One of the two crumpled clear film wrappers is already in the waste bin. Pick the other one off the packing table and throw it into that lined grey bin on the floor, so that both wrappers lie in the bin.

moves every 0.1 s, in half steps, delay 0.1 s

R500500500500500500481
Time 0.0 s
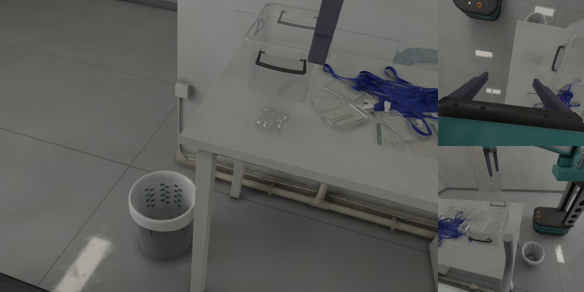C540 R544552383500600500531500595128e521488376

R499506504500492500500
R499514514500482500500
R498522524500472500500
R496530530500464500500
R495536535500462500500
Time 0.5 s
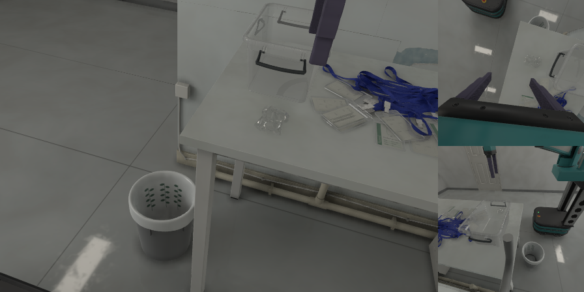C540 R544555387500600500516500599109e521490379

R497538536500462500500
R497538536500460500500
R495538537500460500500
R494538536500462500500
R495538535500462500500
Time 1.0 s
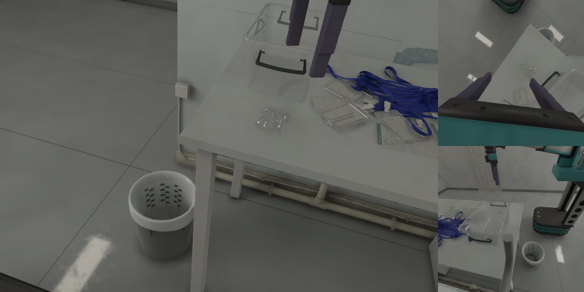C540 R543566397500600500479500598109e520499387

R497540536500462500500
R497540536500462500500
R495540535502460501500
R496540533503460500500
R496542533501462498500
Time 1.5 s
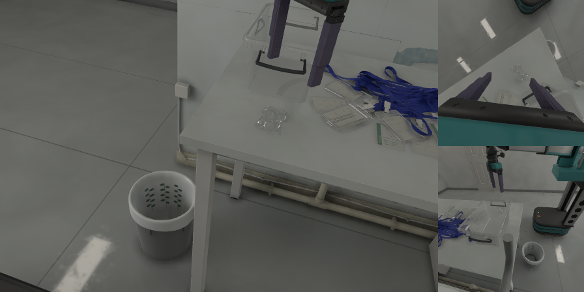C540 R542576406500600500445500584109e519508396

R496542533500462500500
R496542530500462500500
R496542530500460500500
R497540526500460500500
R498536522500462500500
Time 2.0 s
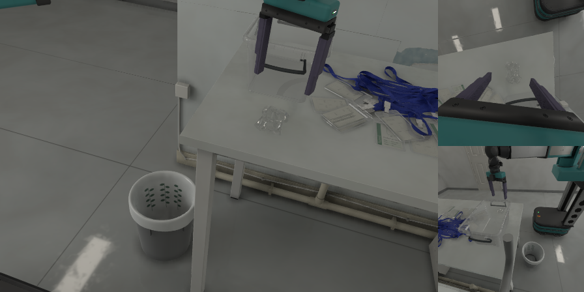C540 R541588415500600500419500558109e518518403

R497528516500466500500
R498522512500472500500
R499516507501482498500
hold
hold
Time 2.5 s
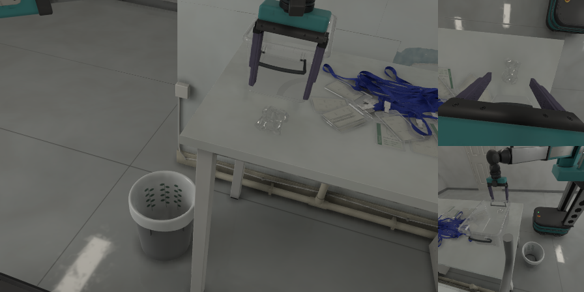C540 R540594418500600500407500536109e518525407

R500498500
hold
R500510500
R500530500
R500550500
R500562500
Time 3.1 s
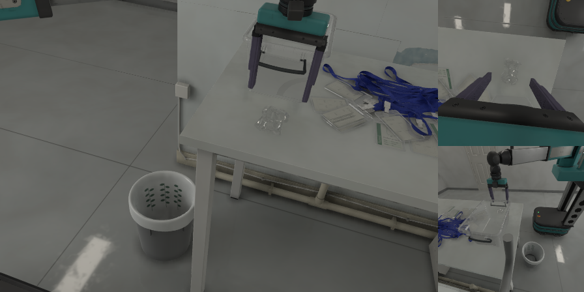C540 R540597418500600500407500536109e518527407

R500564500
R500556500
R500542500
R500528500
R500516500
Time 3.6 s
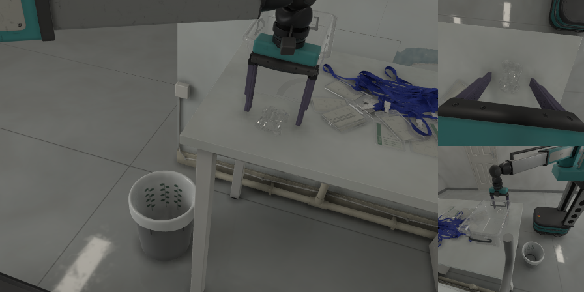C540 R540612418500600500407500537109e518541407

hold
R500500500
R500500500
R500500500500500500460
R500500500499500502460
R500500500500500500460
R500500500500500500460
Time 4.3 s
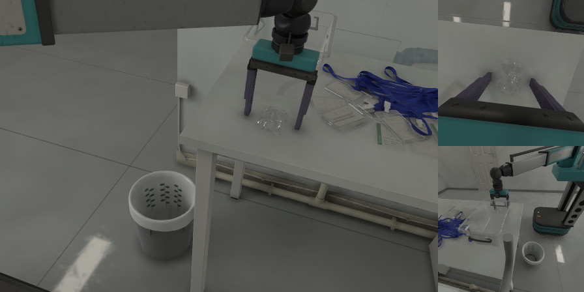C540 R540614418500600500407500537101e518543407

R500500500500500500460
R501500498500500500460
R500500500500500500490
R500498500500500500490
R500500500500500500490
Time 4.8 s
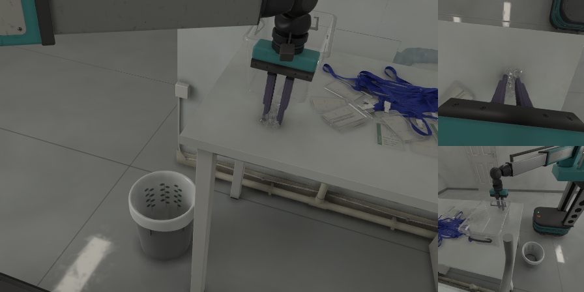C540 R540614418500600500407500537021e518543407

R500500500500500500490
R500500500500500500470
hold
hold
hold
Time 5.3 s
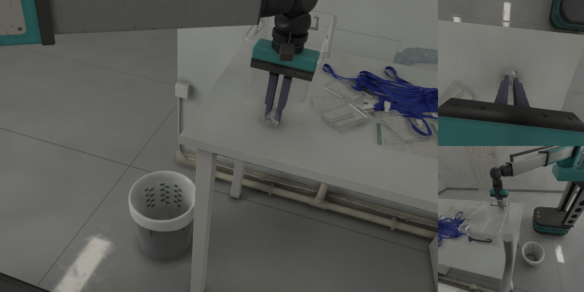C540 R540614418500600500407500537012e518542407

hold
hold
hold
R500488500
R500470500
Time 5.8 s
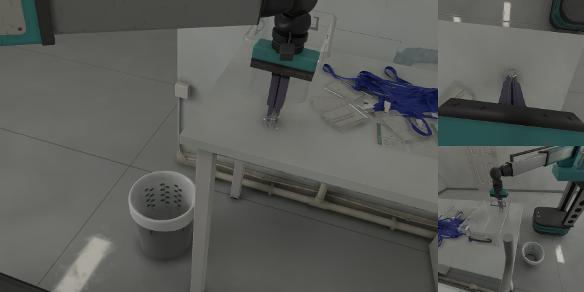C540 R540614418500600500407500537002e518542407

R493448502
R483432505
R477430507
R472442509
R478462508
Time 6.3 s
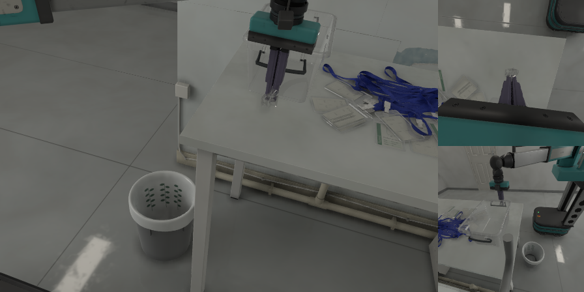C540 R536599419501600500407501537002e515530408

R489484504
hold
hold
R477500510500502500500
R450500521500504500500
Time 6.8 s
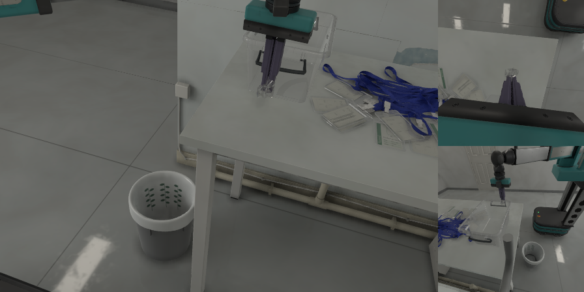C540 R534596420500600500407500537002e512526408

R425500532500506500500
R413500538500506500500
R405500541500506500500
R401500543500506503500
R400500545500508503500
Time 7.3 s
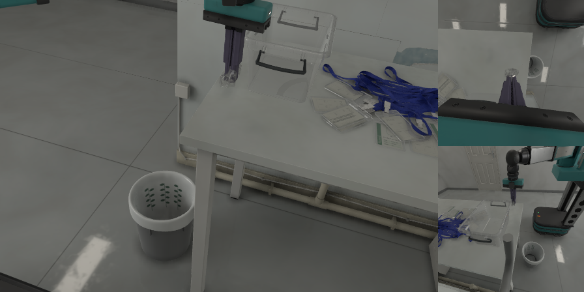C540 R512596430501600500409501542002e493526415

R400504545502508501500
R400512545500506500500
R403522547500506500500
R410536548502506501500
R415548547500508503500
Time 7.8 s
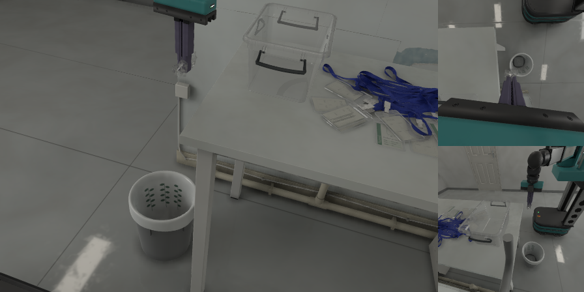C540 R485599443501600500412501547002e468528425

R425564545500508503500
R439578543502506501500
R453590539502506501500
R467598535500506500500
R480604531500508500500
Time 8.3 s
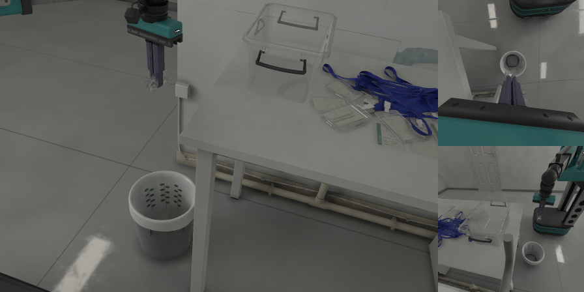C540 R468619454500600500415500553002e453544434

R491606527500508500500
R500606523502506501500
R504606521503506500500
R506608521501508498500
R506606521500508500500
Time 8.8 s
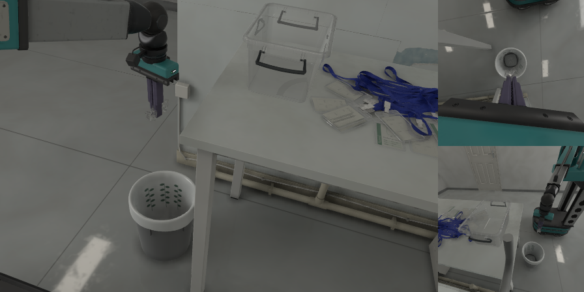C540 R467648461500600500419500559002e452569441

R505596519500506500500
R503582515
R503564513501502498500
R502550510
R501528506
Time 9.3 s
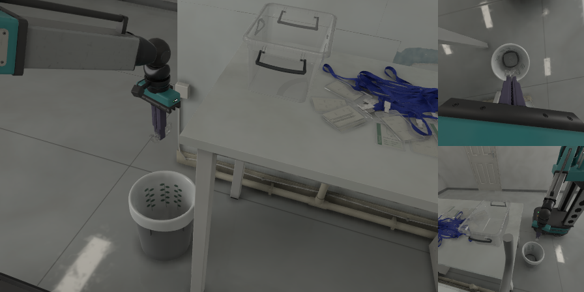C540 R468671465500600500421500562002e454591447

hold
hold
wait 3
R500502500
R500508500
R500518500e502518501
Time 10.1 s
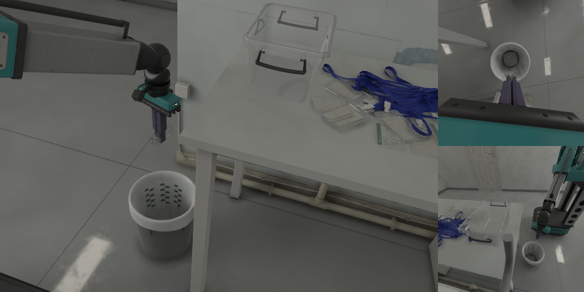C540 R468674465500600500421500562002e454594447

R500528500e502530501
R500538500e500538500
R500544500e502544501
R500552500e502552501
R500556500e502556501
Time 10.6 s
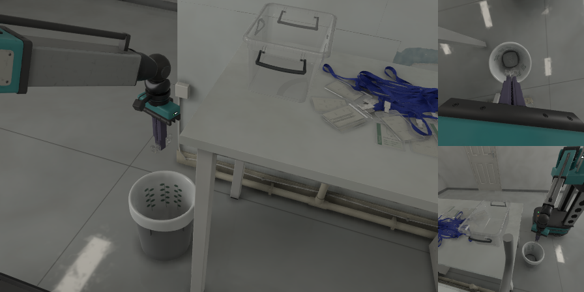C540 R468682465500600500421500562002e454603447

R500552500e502552501
R500546500e502546501
R500546500e502546501
R500546500e502546501
R500544500e503544500
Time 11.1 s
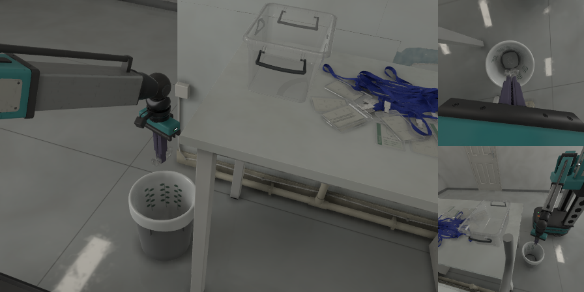C540 R468696466500600500421500562002e454616447

R500544500e503544500
R500544500e503544500
R500544500e502544501
R500546500e502546501
R500546500e502546501
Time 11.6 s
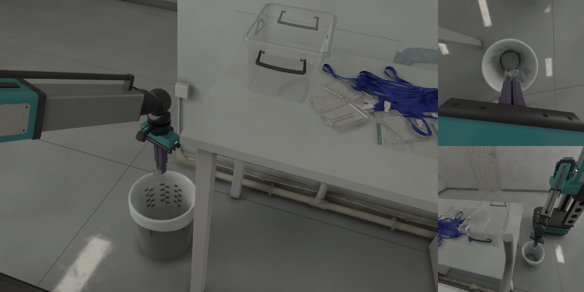C540 R468708466500600500421500562002e454629447

R500546500e502546501
R500546500e502546501
R500546500e503546500
R500544500e503544500
R500544500e503544500
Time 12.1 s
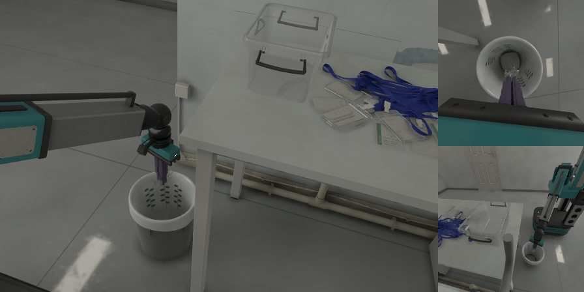C540 R468721466500600500421500562002e454641447

R500544500e502544501
R500540500e502540501
R500532500e502532501
R500522500
R500510500
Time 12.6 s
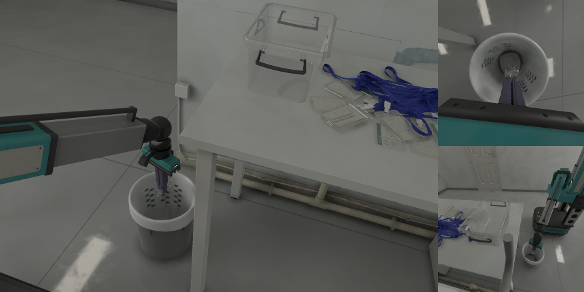C540 R468732466500600500421500562002e454652447

hold
hold
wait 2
R500502500500500500540
R500502500500500500540
R500500500500500500540
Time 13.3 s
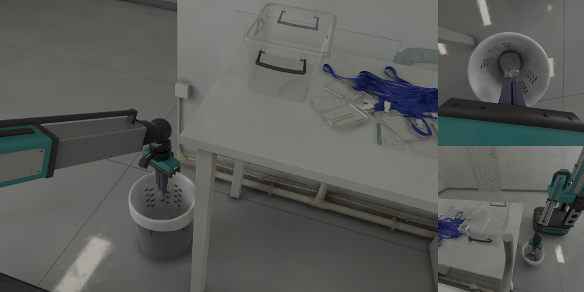C540 R468733466500600500421500562002e454654447

R500500500500500500540
R500500500500500500540
R500500500500500500540
R500500500500500500540
R500500500500500500540
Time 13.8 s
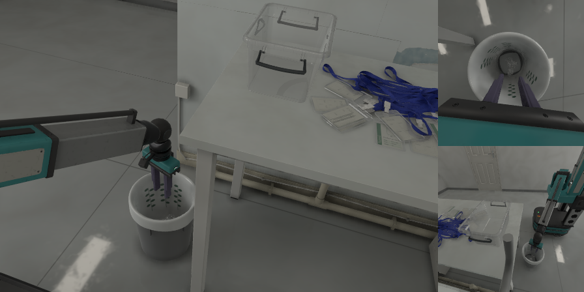C540 R468733466500600500421500562042e454654447

R500500500500500500522
hold
R501488498
R501464498
R500438500
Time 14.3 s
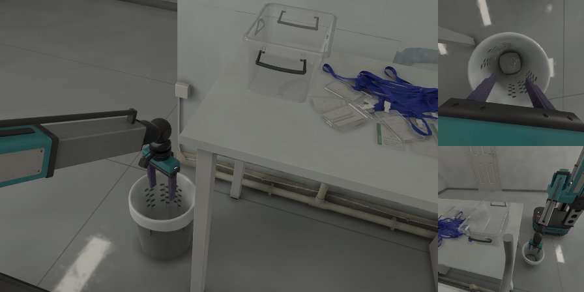C540 R468732465500600500421500562082e454653447

R500422500
R500410500
R500404500
R500404500
R500410500
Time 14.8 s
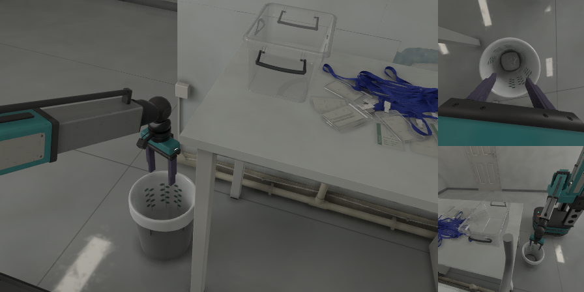C540 R468711465501600500421500562083e453634446

R500420500
R500432500
R500454500
R500480500
hold
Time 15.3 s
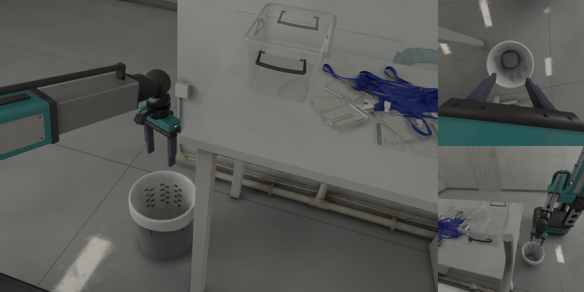C540 R468691465500600500421500562083e453617446

hold
R500500500
hold
hold
hold
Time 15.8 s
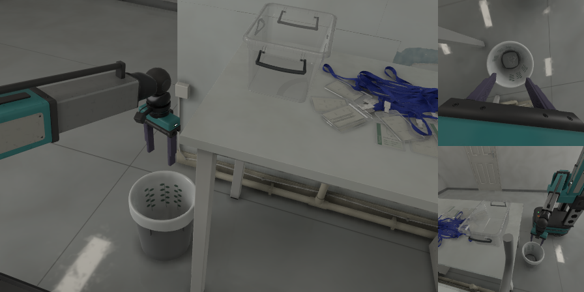C540 R468691465500600500421500562083e453616446

hold
hold
hold
hold
hold
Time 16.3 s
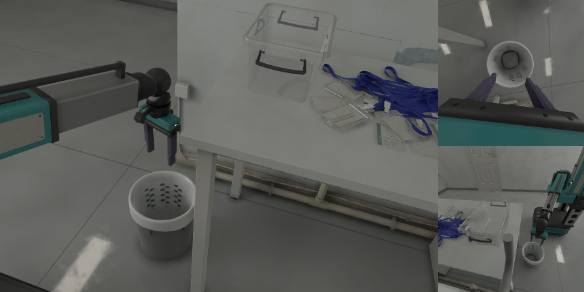C540 R468691465500600500421500562083e453616446

done
